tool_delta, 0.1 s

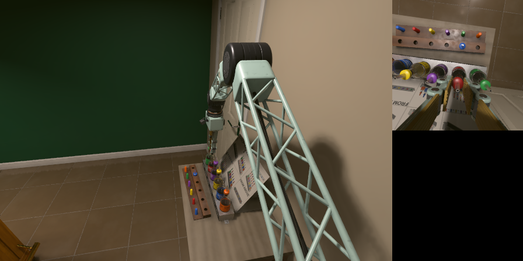R 104 719 958, -1 100 -1, -16 1 99, 27. Base. Camera 967, 0 52 85, 100 0 0

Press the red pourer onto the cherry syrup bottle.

R493504500499499500474 B500500500
